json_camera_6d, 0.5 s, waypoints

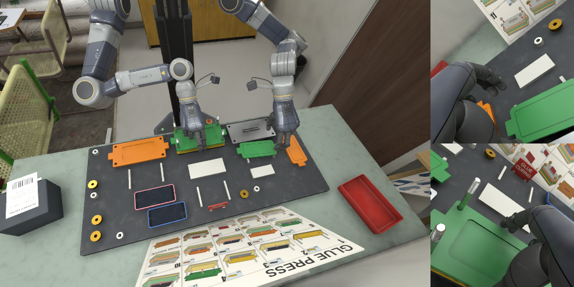R -60 -29 733, 1 56 83, 25 80 -55, 96, tips 15 -10 124, 24 102 125, 7 103 125, -10 41 64, -22 39 59. L 203 -23 689, -5 55 83, -25 -81 53, 70, tips 15 -5 124, 24 -90 125, 6 -89 125, -10 -40 66, -22 -39 59. Base. Camera 654, 5 -53 -84
{"right": {"position": [-0.060, -0.029, 0.733], "rotation": [0.968, -0.212, 0.132, 0.250, 0.799, -0.546], "gripper": 0.096, "thumb": [0.015, -0.010, 0.124], "index": [0.024, 0.102, 0.125], "middle": [0.007, 0.103, 0.125], "ring": [-0.010, 0.041, 0.064], "little": [-0.022, 0.039, 0.059]}, "left": {"position": [0.203, -0.023, 0.689], "rotation": [-0.968, 0.181, -0.176, -0.248, -0.813, 0.527], "gripper": 0.070, "thumb": [0.015, -0.005, 0.124], "index": [0.024, -0.090, 0.125], "middle": [0.006, -0.089, 0.125], "ring": [-0.010, -0.040, 0.066], "little": [-0.022, -0.039, 0.059]}, "base": [0.000, 0.000, 0.000]}

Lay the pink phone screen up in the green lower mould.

{"right": {"position": [-0.063, -0.047, 0.687], "rotation": [0.969, -0.207, 0.138, 0.249, 0.802, -0.544], "gripper": 0.078, "thumb": [0.015, -0.007, 0.125], "index": [0.023, 0.091, 0.126], "middle": [0.007, 0.086, 0.125], "ring": [-0.010, 0.040, 0.066], "little": [-0.021, 0.039, 0.059]}, "left": {"position": [0.203, -0.023, 0.689], "rotation": [-0.968, 0.181, -0.176, -0.248, -0.813, 0.527], "gripper": 0.070, "thumb": [0.015, -0.004, 0.124], "index": [0.024, -0.090, 0.125], "middle": [0.006, -0.090, 0.125], "ring": [-0.010, -0.040, 0.065], "little": [-0.021, -0.039, 0.059]}, "base": [0.000, 0.000, 0.000]}
